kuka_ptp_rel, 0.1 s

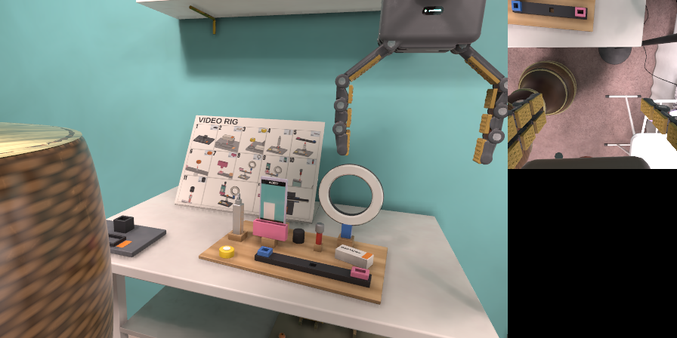R joints 62 11 29 102 0 38 -62, 266 -452 1075, 0 0 -100, 0 -100 0, 132. Torso joints 359. Camera -148 -388 1142, 94 27 -22, 28 -96 3

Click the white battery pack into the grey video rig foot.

PTP_REL {A1 -0.04, A2 0.13, A3 0.04, A4 -0.07, A5 -0.02, A6 -0.05, A7 0.06}
